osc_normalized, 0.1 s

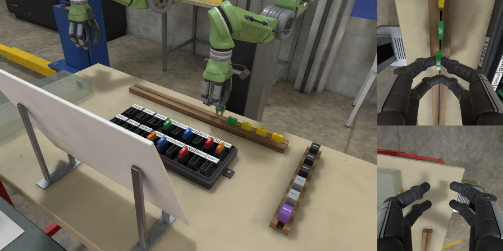R 414 -451 117, 0 0 -100, -99 -17 0, 32, tips 18 -24 146, 18 24 146, -18 24 146, -18 -24 146. L 434 138 69, 0 0 -100, 100 -1 0, 1, tips 19 6 145, 18 -11 146, -18 -4 145, -18 4 145. Base. Camera 1112 459 530, -69 -42 -59, -54 84 4

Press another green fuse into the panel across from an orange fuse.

[0.000, 0.000, 0.000, 0.000, 0.000, 0.000, 0.48, 0.000, 0.000, 0.000, 0.000, 0.000, 0.000, 0.000, 0.000, 0.000, 0.000, 0.000, 0.000, 0.044, 0.018, 0.064, -0.001, 0.000, -0.078, 1.00, 0.000, 0.000, 0.000, 0.000, 0.000, 0.000, 0.000, 0.000, 0.000, 0.000, 0.000, 0.000, 0.000, 0.000, 0.000]
